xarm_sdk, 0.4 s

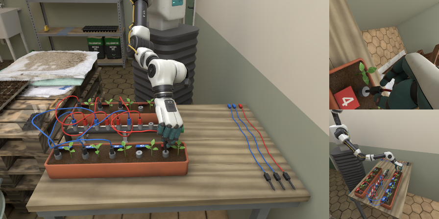R 545 -556 125, -8 -25 -97, 97 -25 -1, 8, tips 16 31 124, 15 62 125, 7 45 66, -10 42 60, -22 40 53. Base. Camera 922 -945 586, -60 60 -53, 70 71 1
arm.set_servo_cartesian([545.3, -555.5, 124.6, -179.2, 15.1, 75.6])
arm.set_gripper_position(68)
arm.move_thumb(15.6, 30.9, 124.3)
arm.move_index(15.3, 62.2, 125.5)
arm.move_middle(6.7, 45.0, 66.3)
arm.move_ring(-9.8, 42.0, 59.6)
arm.move_little(-21.9, 39.7, 53.5)
base.move(0.0, 0.0, 0.0)

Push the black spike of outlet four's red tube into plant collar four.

arm.set_servo_cartesian([545.3, -556.4, 133.9, -179.8, 0.3, 77.1])
arm.set_gripper_position(60)
arm.move_thumb(15.2, 31.1, 124.3)
arm.move_index(14.9, 62.0, 125.4)
arm.move_middle(5.8, 43.6, 72.5)
arm.move_ring(-9.7, 41.2, 64.6)
arm.move_little(-21.6, 39.5, 59.6)
base.move(-0.1, 0.0, 0.0)
